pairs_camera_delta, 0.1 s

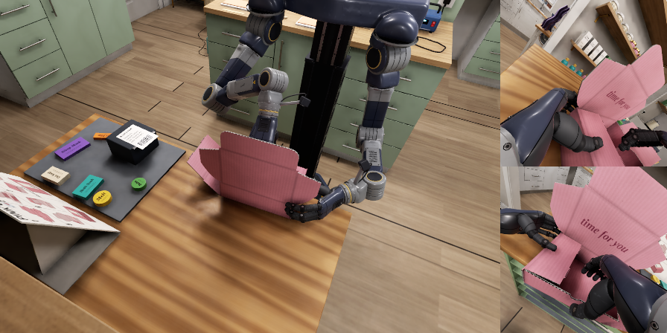R 59 -21 927, 8 72 69, -35 67 -65, 65, tips 15 8 125, 21 87 125, 4 88 125, -13 86 121, -27 89 109. L 126 83 849, -93 -19 31, 35 -67 65, 72, tips 24 -4 125, 21 -89 125, 4 -94 125, -12 -91 122, -27 -90 109. Base. Camera 1609, 4 -68 -73

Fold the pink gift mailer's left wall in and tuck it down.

R: position x=+32 y=+6 z=-12 rotation rx=-1.6 ry=+3.8 rz=-3.7 grip=-2 thumb thumb_x=+0 thumb_y=+0 thumb_z=+0 index index_x=+0 index_y=-2 index_z=+0 middle middle_x=+0 middle_y=-2 middle_z=+0 ring ring_x=+0 ring_y=+0 ring_z=+0 little little_x=+0 little_y=+1 little_z=+0 | L: position x=-2 y=+2 z=+3 rotation rx=-0.5 ry=+0.1 rz=-0.2 grip=-1 thumb thumb_x=-9 thumb_y=+0 thumb_z=+0 index index_x=+1 index_y=+2 index_z=+0 middle middle_x=+0 middle_y=+0 middle_z=+0 ring ring_x=+0 ring_y=+0 ring_z=+0 little little_x=+0 little_y=+0 little_z=+0 | base forward=+0 left=+0 turn_left=+0.0
